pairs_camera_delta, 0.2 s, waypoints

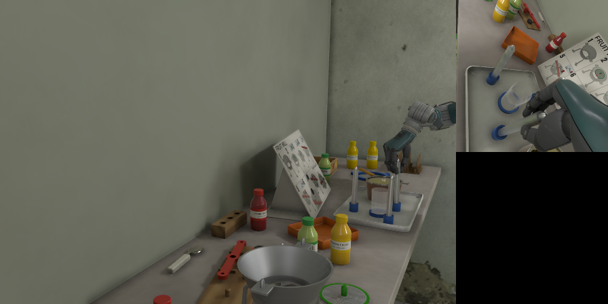R 605 63 1605, 2 98 20, -93 9 -36, 10, tips 16 33 124, 24 58 125, 7 58 125, -10 43 56, -22 42 51. Base. Camera 540, -1 -98 -20

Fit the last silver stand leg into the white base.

position x=+3 y=+13 z=+3 rotation rx=+0.0 ry=+0.0 rz=-0.1 grip=-10 thumb thumb_x=+0 thumb_y=+14 thumb_z=-5 index index_x=-2 index_y=-7 index_z=-2 middle middle_x=-1 middle_y=-7 middle_z=-3 ring ring_x=+0 ring_y=+0 ring_z=+0 little little_x=+0 little_y=+0 little_z=+0 | base forward=+0 left=+0 turn_left=+0.0
